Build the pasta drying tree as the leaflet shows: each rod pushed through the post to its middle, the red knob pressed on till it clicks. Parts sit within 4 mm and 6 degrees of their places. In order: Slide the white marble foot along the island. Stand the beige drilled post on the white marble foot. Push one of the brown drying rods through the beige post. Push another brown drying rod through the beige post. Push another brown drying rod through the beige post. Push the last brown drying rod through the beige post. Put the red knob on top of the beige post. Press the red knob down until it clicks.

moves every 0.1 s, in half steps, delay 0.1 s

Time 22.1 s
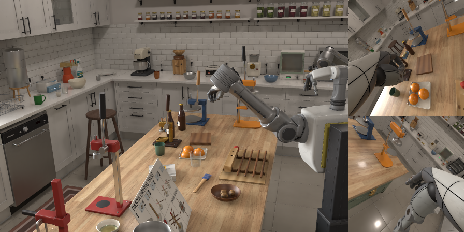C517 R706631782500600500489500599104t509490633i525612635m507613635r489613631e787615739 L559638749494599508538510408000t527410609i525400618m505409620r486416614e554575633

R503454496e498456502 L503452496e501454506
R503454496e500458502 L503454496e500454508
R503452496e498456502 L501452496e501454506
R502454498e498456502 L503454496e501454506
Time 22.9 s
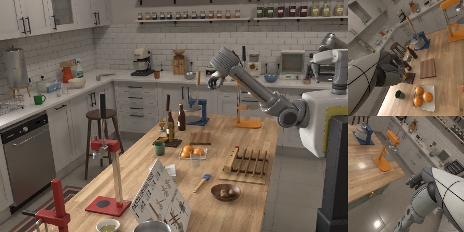C517 R706613782500600500489500599104t509490633i525612635m507613635r489613631e787596739 L559619749494599508538510408000t527410609i525400618m505409620r486416614e554557633

R503454496e498456502 L503452496e501454506
R503454496e498458502 L503454496e500454508
R502460498e500460502 L503460496e500456508
R502470498e500466502 L501468496e498460510
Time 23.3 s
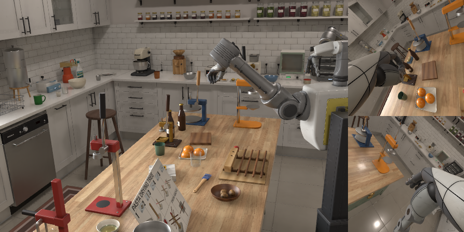C517 R706604781500600500489500599104t509490633i525612635m507613635r489613631e788589739 L559611749494599508538510408000t527410609i525400618m505409620r486416614e554550634

R502480498e500478502 L501478496e498472508
R503488496
hold
hold
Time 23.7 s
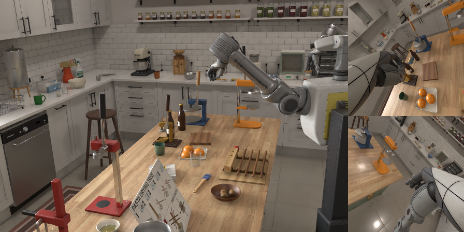C517 R706601782500600500489500599104t509490633i525612635m507613635r489613631e788584739 L559608749494599508538510408000t527410609i525400618m505409620r486416614e553544634

L503494496500500500500
hold
L503496496
B500500502
B500500507
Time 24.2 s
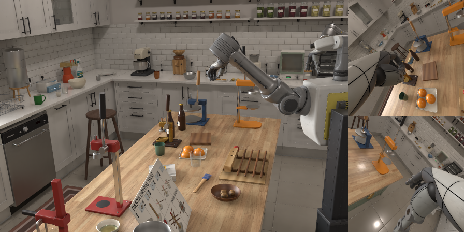C517 R706601781500600500489500599104t509490633i525612635m507613635r489613631e788584739 L559608749494600508538510408000t527410609i525400618m505409620r486416614e553544634

B500499514
B500499521
B501499528
B501499534
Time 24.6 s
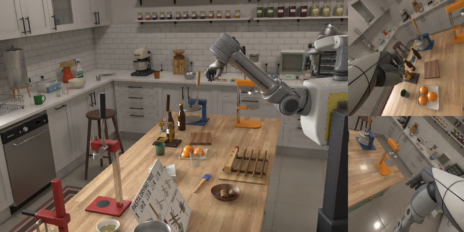C517 R700601782500600500484500599104t509490633i525612635m507613635r489613631e782584745 L554608743494600508542510410000t527410609i525400618m505409620r486416614e553544626

B501498540
B500498547
B500498553
B501498557
